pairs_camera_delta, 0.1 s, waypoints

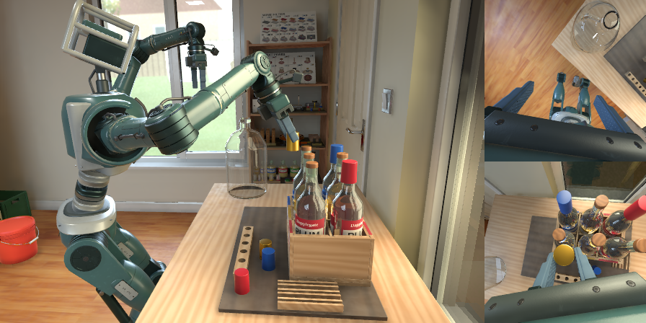R 133 -71 893, 48 81 34, 24 25 -94, 34. L -175 -306 1321, 3 96 26, 38 23 -89, 110. Base. Camera 509, -3 -96 -26

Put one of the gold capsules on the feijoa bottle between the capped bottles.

R: position x=+17 y=-10 z=-21 rotation rx=+0.6 ry=+0.0 rz=-0.2 grip=-2 | L: position x=+0 y=+0 z=+0 | base forward=+0 left=+0 turn_left=+0.0
